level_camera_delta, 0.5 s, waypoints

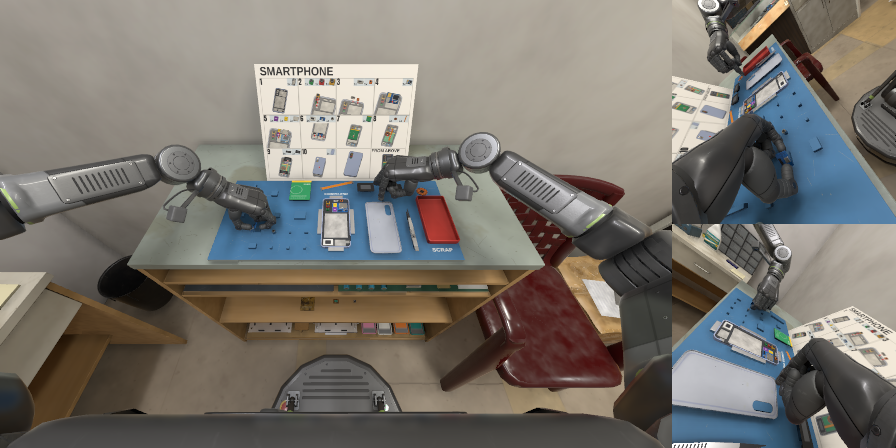R 118 430 417, -33 94 9, -91 -34 24, 0, tips 21 45 80, 17 48 124, 6 44 75, -10 40 66, -23 39 60. L -195 481 354, 2 100 0, -100 2 -8, 11, tips 17 -25 107, 19 -58 108, 6 -43 74, -10 -40 66, -21 -39 60. Base. Head 0 50. Camera 494, 0 79 61, 100 0 0

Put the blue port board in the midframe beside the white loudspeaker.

R500500500t500500500i500500501m500499500r500500500l500500500 L500500500500500500494t500496499i500503498m500500497r500500497l500500498 B500500500 E499499
